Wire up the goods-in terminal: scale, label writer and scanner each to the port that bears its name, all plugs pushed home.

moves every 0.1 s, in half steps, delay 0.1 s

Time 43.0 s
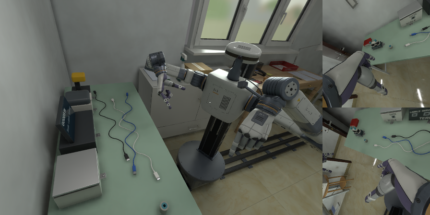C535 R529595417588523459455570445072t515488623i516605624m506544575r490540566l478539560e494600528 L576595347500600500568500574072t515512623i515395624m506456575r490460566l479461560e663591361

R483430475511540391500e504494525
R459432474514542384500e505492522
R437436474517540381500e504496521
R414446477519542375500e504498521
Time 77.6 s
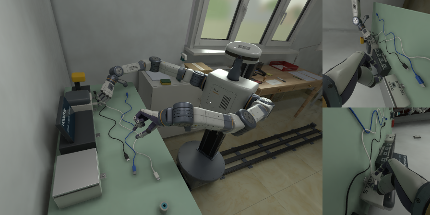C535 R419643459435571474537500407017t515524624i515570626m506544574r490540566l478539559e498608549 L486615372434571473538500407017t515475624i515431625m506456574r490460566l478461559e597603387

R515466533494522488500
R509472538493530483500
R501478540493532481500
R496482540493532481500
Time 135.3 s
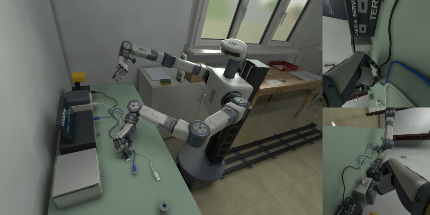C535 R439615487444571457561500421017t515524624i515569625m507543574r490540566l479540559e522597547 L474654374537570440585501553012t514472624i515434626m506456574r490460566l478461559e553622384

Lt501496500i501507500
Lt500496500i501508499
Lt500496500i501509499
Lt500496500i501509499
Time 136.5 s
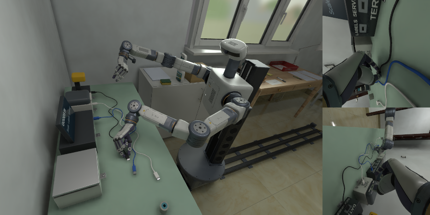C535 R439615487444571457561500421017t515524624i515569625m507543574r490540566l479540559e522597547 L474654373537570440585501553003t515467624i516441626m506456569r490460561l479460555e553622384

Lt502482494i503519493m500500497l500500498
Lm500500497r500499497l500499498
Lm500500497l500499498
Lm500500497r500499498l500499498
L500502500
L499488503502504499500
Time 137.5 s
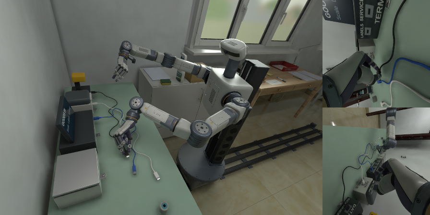C535 R438615487444571457561500421017t515524624i515569625m507543574r490540566l479540559e523597547 L474647375529571436591500541004t515467624i516441626m506455562r490458556l478458551e556620381

L492464524500540500500
L490472528500538500500
L488474529500538500500i501509497e520484478
L488478529500540500500e522486477
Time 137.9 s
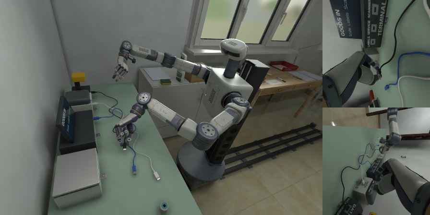C535 R438615487444571457561500421017t515524624i515569625m507543574r490540566l479540559e522597547 L471641381511570430599500515005t516467624i516441626m506455562r490457555l478458551e560617376

L490480528500540500500
L488486529500538500500
L485486528501538502500
L485488528503540501500
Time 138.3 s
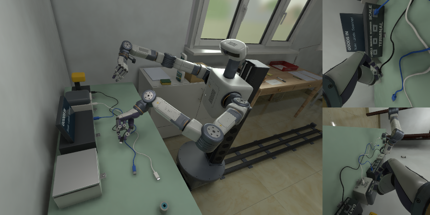C535 R438615487444571457561500421017t515524624i515569625m507543574r490540566l479540559e523597546 L467637386491570429599500488005t516468624i516441626m506455562r490457555l478458551e563616373

L487490527502540499500
L487492527500540500500
L485494528500538500500
L484494526501538502500
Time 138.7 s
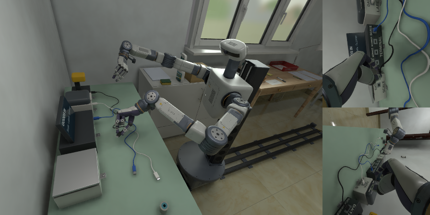C535 R439615487444571457561500421017t515524624i515569625m507543574r490540566l479540559e523597547 L464635392472570435592500461005t516468624i516441626m506455562r490457555l478458551e566617370

L483496527501540502500
L483496527500540500500
L482498525500540500500t501490497i501510497m500500501
L480500526500540500500t501488496i502512496
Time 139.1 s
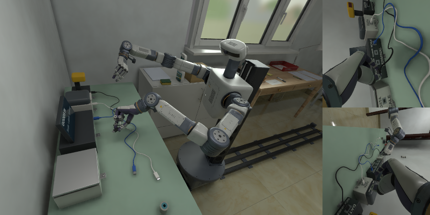C535 R438615487444571457561500421017t515524624i515569625m507543574r490540566l479540559e523597547 L459635398455570445578500437005t516468624i516441626m506455562r490457555l478458551e568618369

L478502527502538499500t501486496i502513496e498494501
L475502526502538499500t501488496i502512496e492498506
L475502526500540500500t501487496i502514495e488502508
L472508528500540500500t501485495i502516494
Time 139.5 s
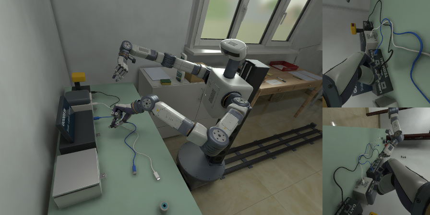C535 R438615487444571457561500421017t515524624i515569625m507543574r490540566l479540559e523598546 L454635404442571459558500418004t515467624i516441626m506455563r490457555l478458551e566618370

L466510526501538502500t502483494i503518493
L458516528501528502500t502485495i503516494m500500499
L450522530501518502500t501487496i502514495
L449528524t501489497i501512496
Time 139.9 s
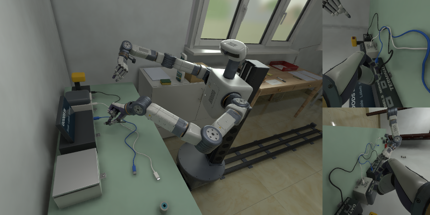C535 R439615487444571457561500421017t515524624i515569625m507543574r490540566l479540559e523598546 L446638410435571472540501408004t515467624i516441626m507455562r490457555l478458551e560620376

L455530514498504501500t501492498i501509497
L468526503
L478518498500500500500
L489508497m500500501
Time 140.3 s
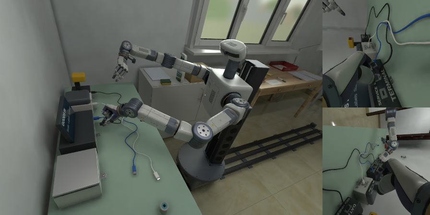C535 R438615487444571457561500421017t515524624i515569625m507543574r490540566l479540559e523598546 L439643412434571473538501408004t515467624i516441626m507455562r490457555l478458551e555622382

hold
L500500500
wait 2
L492502497
L487502496
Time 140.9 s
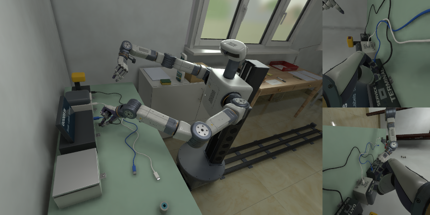C535 R438615487444571457561500421017t515524624i515569625m507543574r490540566l479540559e523598546 L438644412434571473538501408005t515467624i516441626m507455563r490457555l478458551e554623383

L487502498
L491500496
L494498497
L494498497
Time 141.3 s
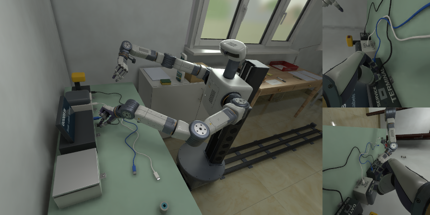C535 R438615487444571457561500421017t515524624i515569625m507543574r490540566l479540559e523598546 L436644411434571473538501408005t515467624i516441626m507455563r490457555l478458551e552622385

L491500496
L490502494
L493502495
L495502494t500489497i501510497
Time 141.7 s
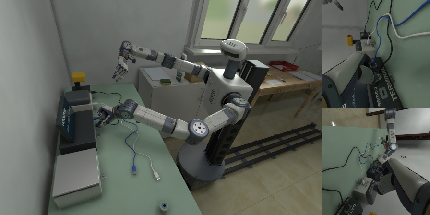C535 R439615487444571457561500421017t515524624i515569625m507543574r490540566l479540559e523598546 L434644410434571474538501408004t516467624i516441626m507455563r490457555l478458551e551622386

Lt500487496i501512496
Lt500485495i502514495
Lt501484494i503516494
Lt500482494i503518494
